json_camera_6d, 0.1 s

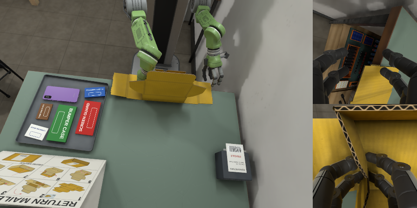R -51 -84 903, -10 41 91, 99 6 8, 0, tips 18 -6 146, 18 8 146, -18 6 146, -18 -8 146. L 303 -127 966, 13 81 57, 29 52 -81, 56, tips 18 36 147, 18 -36 147, -18 -36 147, -18 36 147. Base. Camera 808, 10 -41 -91
{"right": {"position": [-0.051, -0.084, 0.903], "rotation": [0.023, -0.910, 0.414, 0.995, 0.061, 0.080], "gripper": 0.000, "thumb": [0.018, -0.006, 0.146], "index": [0.018, 0.008, 0.146], "middle": [-0.018, 0.006, 0.146], "ring": [-0.018, -0.008, 0.146]}, "left": {"position": [0.303, -0.127, 0.966], "rotation": [0.947, -0.273, 0.168, 0.292, 0.515, -0.806], "gripper": 0.056, "thumb": [0.018, 0.036, 0.147], "index": [0.018, -0.036, 0.147], "middle": [-0.018, -0.036, 0.147], "ring": [-0.018, 0.036, 0.147]}, "base": [0.000, 0.000, 0.000]}

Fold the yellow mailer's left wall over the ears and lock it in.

{"right": {"position": [-0.051, -0.082, 0.913], "rotation": [0.024, -0.912, 0.411, 0.995, 0.060, 0.076], "gripper": 0.000, "thumb": [0.019, 0.004, 0.142], "index": [0.018, -0.008, 0.139], "middle": [-0.018, -0.007, 0.140], "ring": [-0.018, 0.007, 0.140]}, "left": {"position": [0.304, -0.126, 0.967], "rotation": [0.947, -0.273, 0.168, 0.292, 0.516, -0.805], "gripper": 0.056, "thumb": [0.018, 0.036, 0.147], "index": [0.018, -0.036, 0.147], "middle": [-0.018, -0.035, 0.147], "ring": [-0.018, 0.036, 0.147]}, "base": [0.000, 0.000, 0.000]}
